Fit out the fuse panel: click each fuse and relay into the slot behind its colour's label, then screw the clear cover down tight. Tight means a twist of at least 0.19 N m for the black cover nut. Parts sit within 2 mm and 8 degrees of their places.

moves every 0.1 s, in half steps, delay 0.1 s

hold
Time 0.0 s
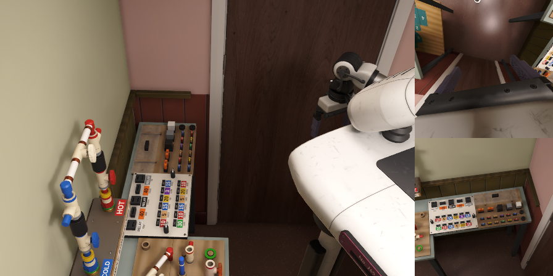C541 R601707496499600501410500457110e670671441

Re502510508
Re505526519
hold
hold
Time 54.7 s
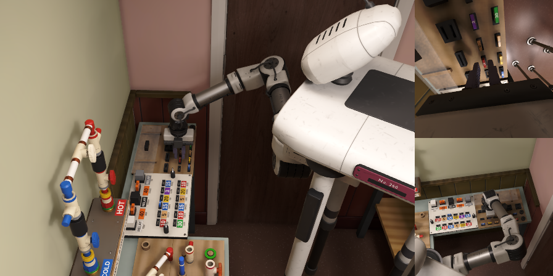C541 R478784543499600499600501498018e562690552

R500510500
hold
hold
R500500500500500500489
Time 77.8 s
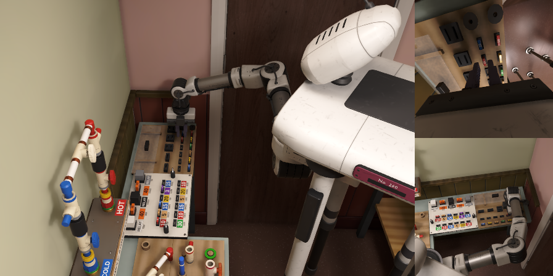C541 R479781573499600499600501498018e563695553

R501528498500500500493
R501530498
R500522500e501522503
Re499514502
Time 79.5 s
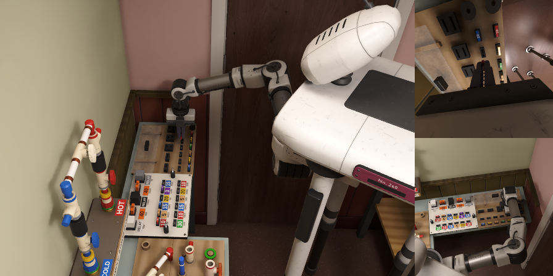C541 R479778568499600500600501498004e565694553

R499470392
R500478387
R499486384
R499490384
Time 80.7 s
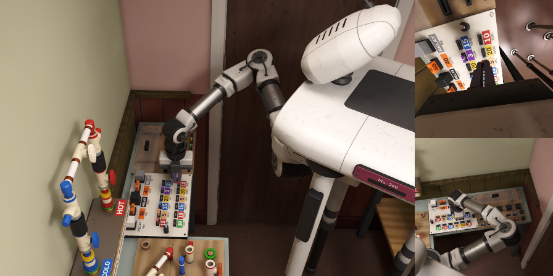C541 R478772497499600500600501498004e549681548

R498524398
R499530409
R500530440
R500526468
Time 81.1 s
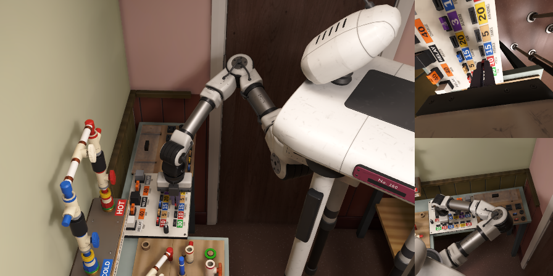C541 R478777477499600500600501498004e533683544

R501516489
hold
hold
hold
R498508499
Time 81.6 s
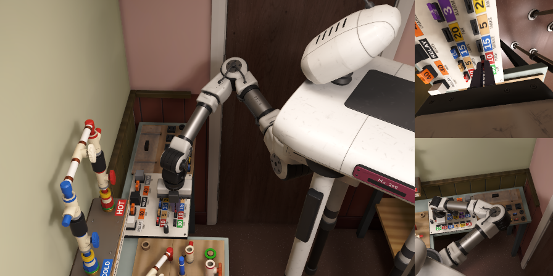C541 R478780475499600499600501498004e528686542

R497518498
R498526499
R500528500
R500532500
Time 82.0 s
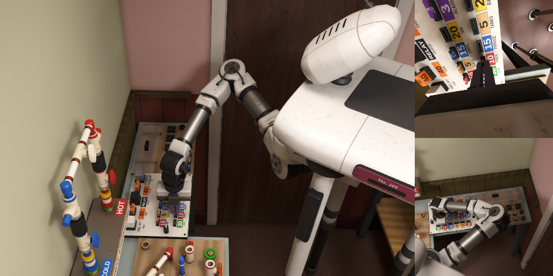C541 R478783475499600500600501498004e527687542

R500540500
R499538502
R499536502
R499520502
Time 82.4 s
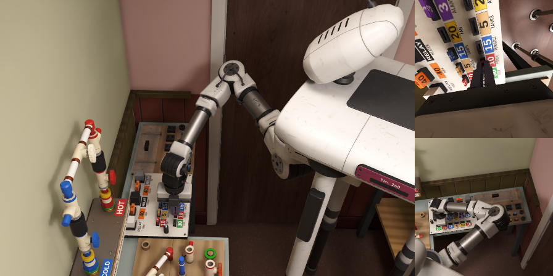C541 R478784474499600500600501498004e526689542

R499506502498500499510
R499502502498500499508
R500500500
hold
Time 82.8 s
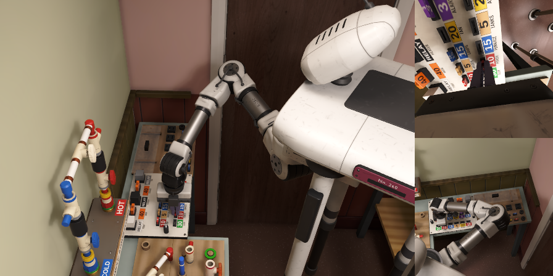C541 R478784474500600499600500498004e527688542

hold
hold
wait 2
R499488502
R498474503
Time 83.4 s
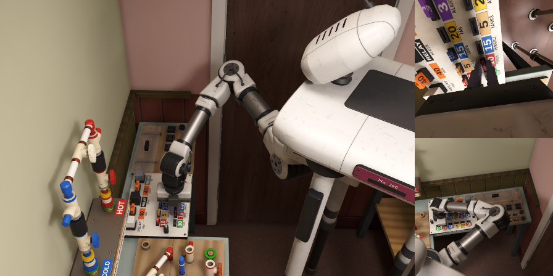C541 R478784475499600499600501498012e527688542

R500462516500494500500
R501458535500486500516
R502460565500478500500
R501466591500470500500
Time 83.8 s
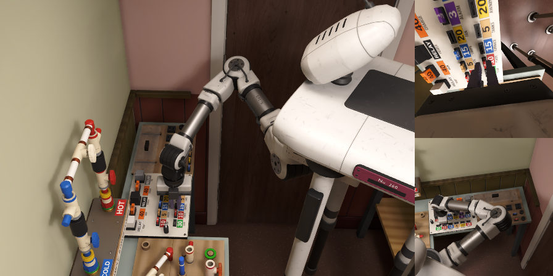C541 R478777478499600499600501503012e532684543

R500476606500464500500
R501486611500460500500
R501492611500456500500
R501494611502454501500
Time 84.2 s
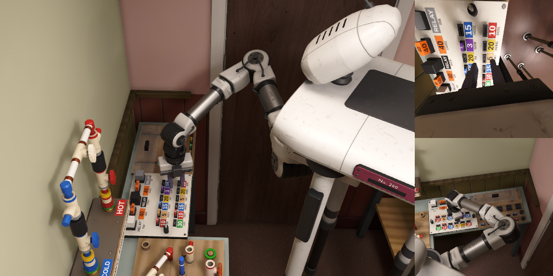C541 R478772499499600499596501527028e548681548

R500498613502454501500
R502500614500454500500
R502502614500452500500
R500504613502452501500
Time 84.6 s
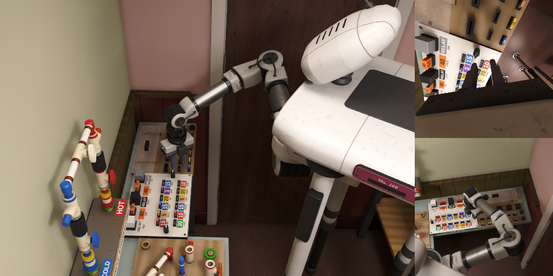C541 R478771522500600499583501556028e560684550

R500508613502452501500
R502508614502452501500
R500510613500452500500
R500512613502454501500
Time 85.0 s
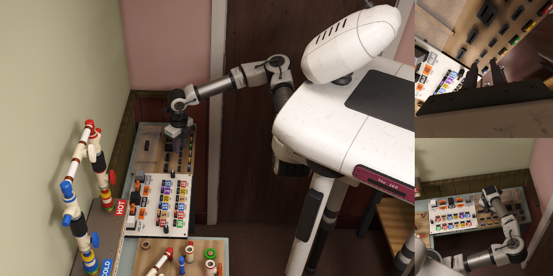C541 R479772546500600499560501580028e566688552

R500516613502454501500
R501518611502456501500
R501522604500458500500
R500526590502460501500
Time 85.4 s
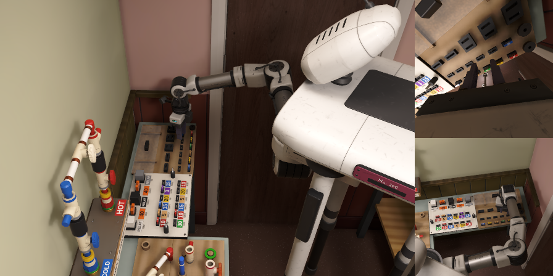C541 R479775569500600499531501595028e566695553

R499526562502462501500
R499520534502468501500
R499512513502480501500
hold
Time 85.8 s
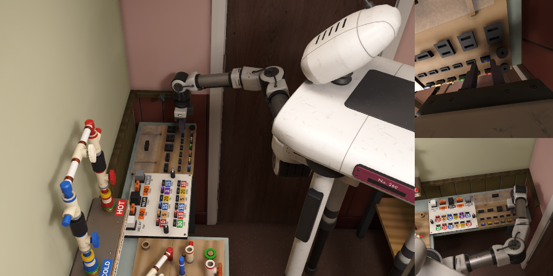C541 R479780583500600499505501600028e563700553

hold
hold
R500514500
R500528500500500500497
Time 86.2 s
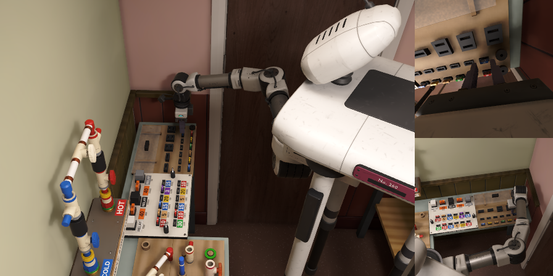C541 R479781583499600499502501600028e563701554

R500530500
R500520500
R500510500
hold
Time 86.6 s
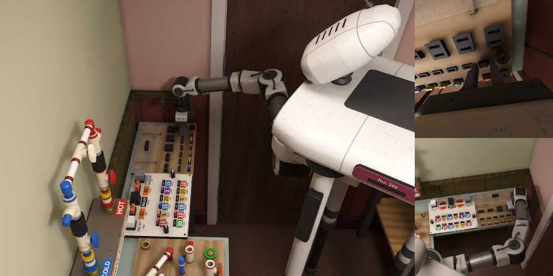C541 R479786583499600499502501600025e562703554

hold
R501500498500500500475
hold
R500500500
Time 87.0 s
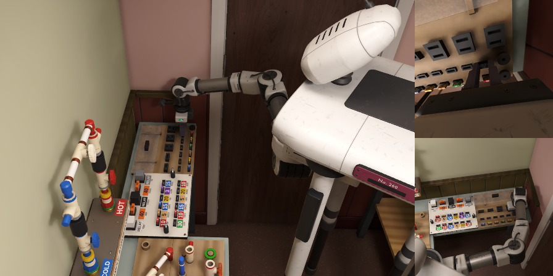C541 R479786583499600499502501600019e562704554

hold
R500498500
R500488500
R499474497
R496462479
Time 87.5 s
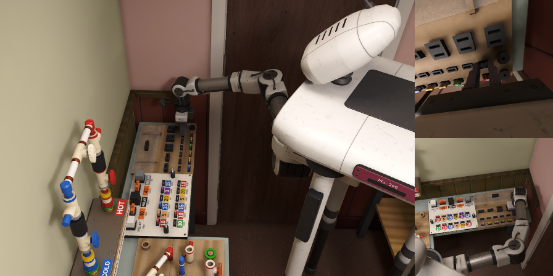C541 R479785583499600499502501600019e562703554

R492458457
R486460428
R480464406
R476472392
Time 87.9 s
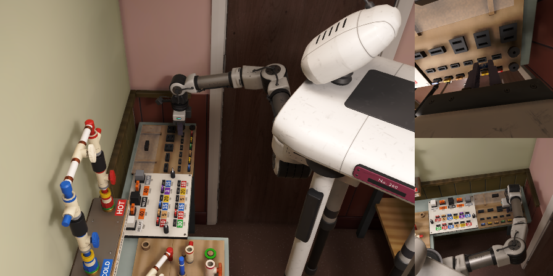C541 R477777572499600500502500600019e564698553

R476478388
R476482388498500499500
R476486388
R476492385e465496496
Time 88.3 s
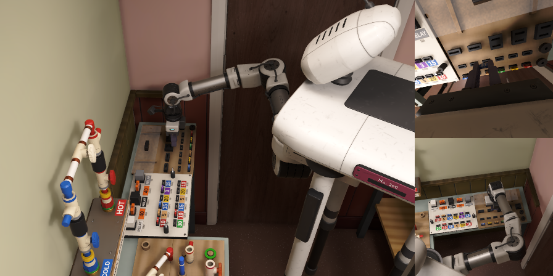C541 R472772549499600500502500600019e561692552

R476496385e459498495
R476504388
R477512390
R479526403
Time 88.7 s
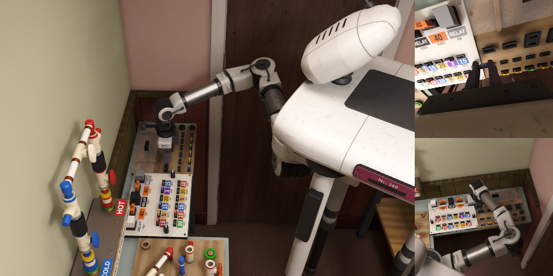C541 R467772526499600500502500600019e553690551

R483534421
R490536453
R495532476
R499520493
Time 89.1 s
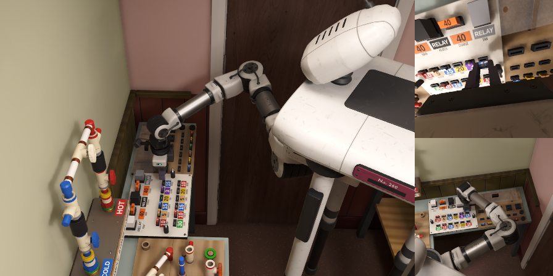C541 R464778512500600500502500600019e543693549

hold
hold
hold
R499506502
R501514503
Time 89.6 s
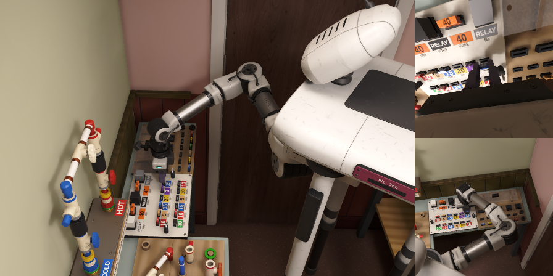C541 R464780511499600499502501600019e542694549

R501522503
R502528501
R500534500
R500540500
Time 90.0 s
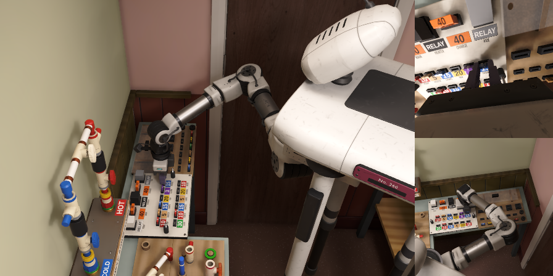C541 R464783512499600500502500600019e542696550

R500536500
hold
R500520500
R500506500498500499510
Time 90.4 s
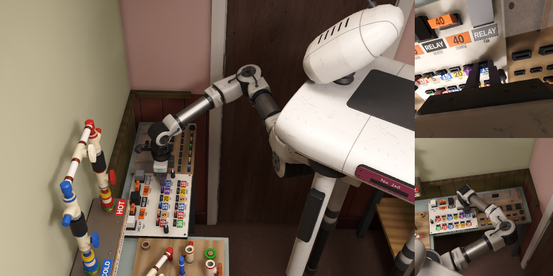C541 R464784512499600500502500600019e542697550

R500500500498500499505
R500500500500500500500
hold
R500498500
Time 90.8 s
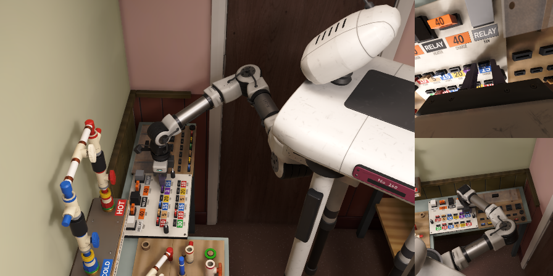C541 R464784512500600499502501600024e542697550

hold
hold
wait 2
R500490500
R500478500500502500500
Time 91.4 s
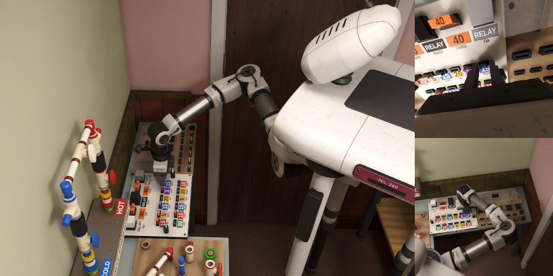C541 R464784512500600499502501600024e542696550

R502456504500512500500
R509442508500526500500
R519442515500548500500
R531454527500566500494
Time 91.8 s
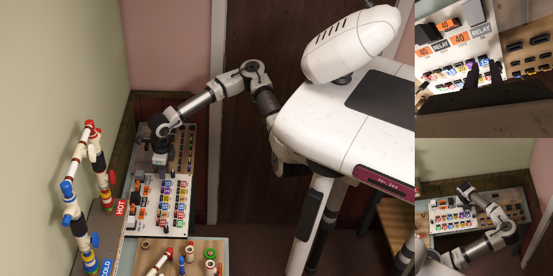C541 R466774513499600500514501599024e544692550

R545474539499580497500
R557492549499586497500
R567514556500590500500
R568530559500590500500
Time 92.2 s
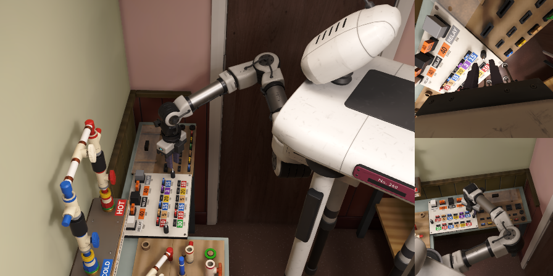C541 R475770521500600499566501575021e555685550

R560542552500588500500
R548546541498584499500e546516503
R530538524498578499500e526516503
R515528513501568498500e508510502
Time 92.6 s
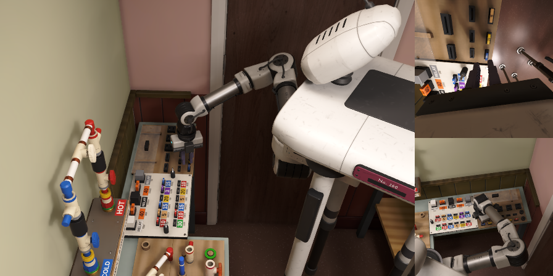C541 R487778531499600499597501523018e569686551

R504514505501542498500
hold
hold
hold
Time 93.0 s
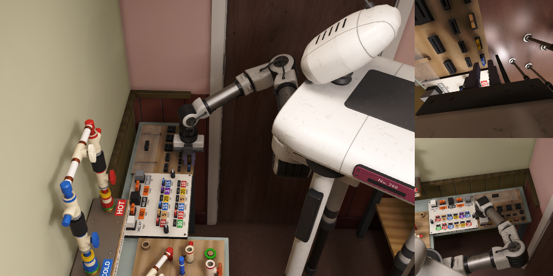C541 R488781532500600499600500498018e570687552

R497514501
R496526502502500501494
R497528501
R500520500500500500500
R500510500
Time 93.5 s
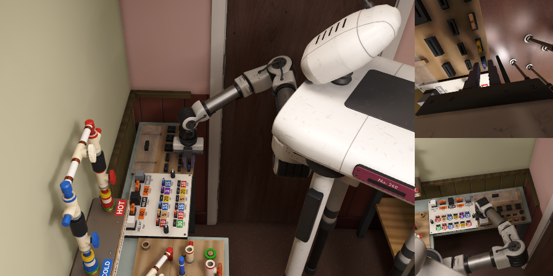C541 R487785533499600500600501498018e569689552

hold
hold
R500500500500500500488
hold
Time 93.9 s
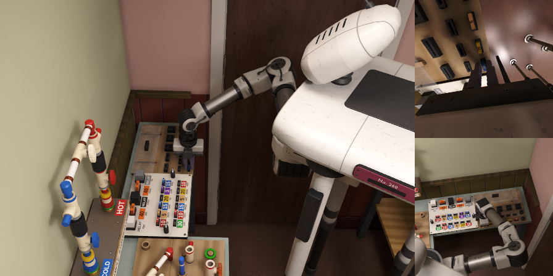C541 R487786533500600499600500498012e568690552

hold
hold
R500494500
R500484500
R498476487
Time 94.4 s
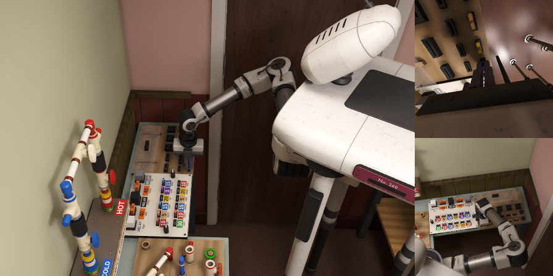C541 R487786533500600499600500498004e568690552

R495472465
R489472439
R483476417
R481482404
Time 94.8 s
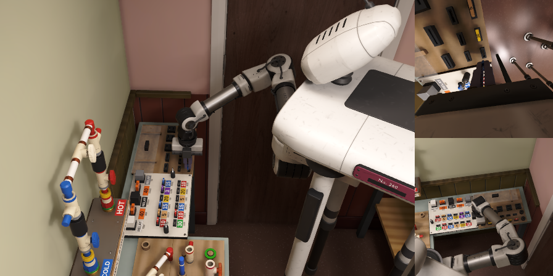C541 R486780526499600500600501498004e566687552

R480486397
R481490395
R480494394
R480500401
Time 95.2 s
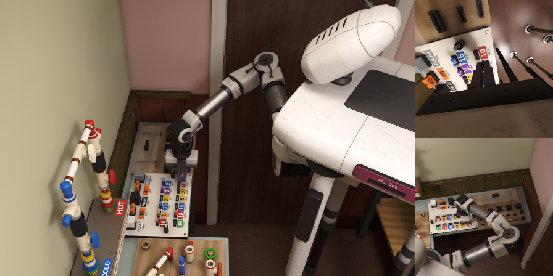C541 R482777505499600500600501498004e554684550

R481506411
R488512431
R492516457
R497514480
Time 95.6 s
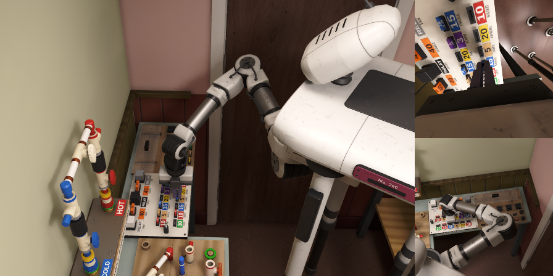C541 R479778487499600500600501498004e539686547

hold
hold
hold
R498508499
